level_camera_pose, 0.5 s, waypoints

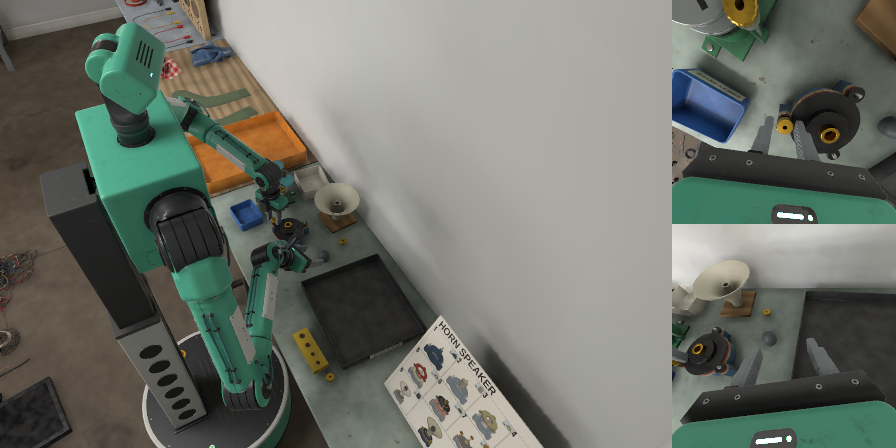R -76 1239 973, 56 64 53, 68 0 -73, 66. L -220 1309 1197, 0 100 0, 82 0 -58, 31. Base. Camera 2183, 0 75 67, 100 0 0
R481810493556564553568500427066 L445827549500600500582500442031 B500500500

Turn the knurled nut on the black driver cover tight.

L445827549500600500599500516031
